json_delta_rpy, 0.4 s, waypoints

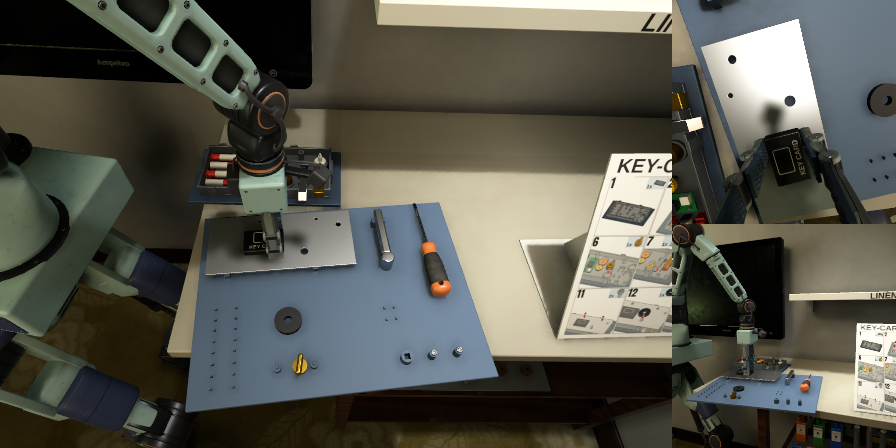R 354 137 47, 0 0 -100, 27 -96 0, 45. Base. Camera 506 -229 613, -7 59 -81, 99 16 3

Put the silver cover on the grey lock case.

{"arm": {"position": {"x": -6.7, "y": 11.9, "z": 24.1}, "rotation": {"roll": 0.0, "pitch": 0.0, "yaw": -0.7}, "grip": 0.26}}
